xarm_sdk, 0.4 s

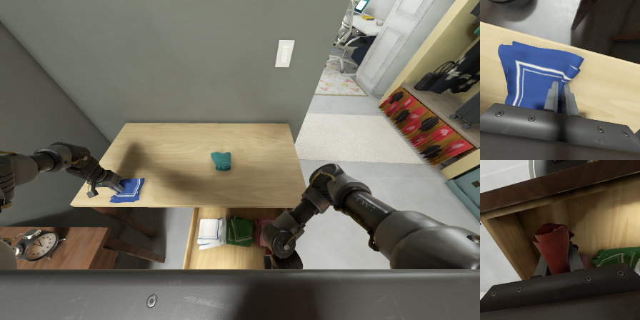R 193 -139 726, 7 0 -100, -1 100 0, 25. L 493 593 794, 4 -6 -100, 0 100 -6, 9. Base. Head 0 52. Camera 124 -1 1504, 61 0 -79, 0 -100 0
right.set_servo_cartesian([193.3, -139.4, 725.6, 179.9, 4.1, -179.7])
right.set_gripper_position(195)
left.set_servo_cartesian([493.0, 592.9, 794.0, -176.6, 2.1, -179.7])
left.set_gripper_position(69)
base.move(0.0, 0.0, 0.0)
head.move(0.0, 52.1)

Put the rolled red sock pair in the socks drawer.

right.set_servo_cartesian([191.3, -142.9, 699.5, 179.9, 4.1, -179.7])
right.set_gripper_position(189)
left.set_servo_cartesian([492.6, 592.6, 790.5, -176.6, 1.9, -179.7])
left.set_gripper_position(38)
